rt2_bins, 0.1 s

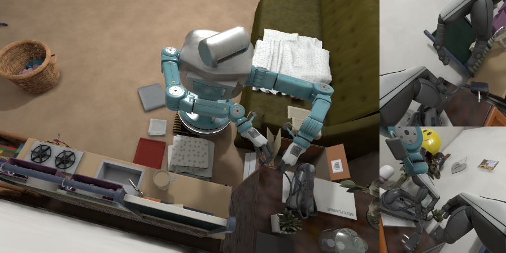R 628 297 906, 49 50 -71, 55 45 70, 41, tips 15 19 124, 21 74 125, 4 75 125. L 654 378 869, 37 -8 -93, -86 35 -37, 0, tips 15 -39 124, 22 -50 126, 6 -50 126. Camera 1023 14 1798, -46 -6 -89, -23 97 5

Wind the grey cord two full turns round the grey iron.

0 121 112 130 126 130 126 148 128 128 128 128 128 128 128 128 128 133 133 131 130 129 128 255 128 128 128 128 128 128 128 128 128
